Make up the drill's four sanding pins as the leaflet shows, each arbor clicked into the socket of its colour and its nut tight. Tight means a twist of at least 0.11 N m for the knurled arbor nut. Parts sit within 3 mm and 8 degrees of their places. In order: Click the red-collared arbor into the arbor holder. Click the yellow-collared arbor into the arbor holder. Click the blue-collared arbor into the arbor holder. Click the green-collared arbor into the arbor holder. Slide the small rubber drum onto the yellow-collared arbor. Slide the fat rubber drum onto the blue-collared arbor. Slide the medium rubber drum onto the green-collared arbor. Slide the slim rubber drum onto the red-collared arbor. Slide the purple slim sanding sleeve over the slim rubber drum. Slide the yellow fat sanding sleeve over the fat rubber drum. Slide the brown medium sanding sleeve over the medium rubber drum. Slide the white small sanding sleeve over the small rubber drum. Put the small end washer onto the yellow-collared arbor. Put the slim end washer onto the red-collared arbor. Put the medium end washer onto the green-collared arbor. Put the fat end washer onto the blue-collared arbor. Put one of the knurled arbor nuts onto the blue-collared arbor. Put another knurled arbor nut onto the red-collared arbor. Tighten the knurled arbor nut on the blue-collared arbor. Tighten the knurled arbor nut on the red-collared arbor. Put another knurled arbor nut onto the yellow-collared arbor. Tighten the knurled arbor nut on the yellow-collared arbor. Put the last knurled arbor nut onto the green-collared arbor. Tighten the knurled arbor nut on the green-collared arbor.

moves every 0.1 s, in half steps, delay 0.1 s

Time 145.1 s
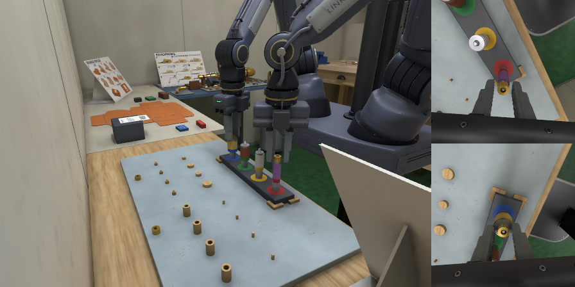C522 R514569432500600500558500581025e550450466 L536565385500600500600500494025e592455366

R501500502500394500500 L501500502500394500500
R501498502500396500500 L501500502500396500500
R501498502500394500500 L501498502500394500500
R501498502500394500500 L501498502500394500500
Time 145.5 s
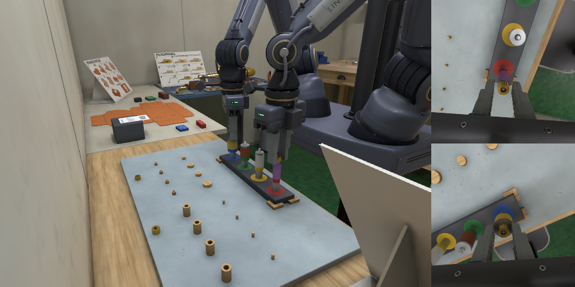C522 R513569432500600500484500599025e544450473 L536566385499600500575500566025e591453371

R501500502500394500500 L501498502500394500500
R501500502500396500500 L501498502500396500500
R501498502500394500500 L501500502500394500500
R501498502500396500500 L501500502500396500500
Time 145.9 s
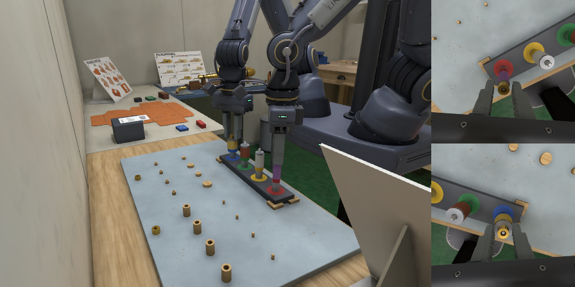C522 R513569432500600500418500558025e538452478 L536565385499600500506500600025e590450377

R501500502500396500500 L501498502500394500500
R501500502500394500500 L501498502500394500500
R503498500500396500500 L503498500500396500500
R503498500500396500500 L503498500500394500500
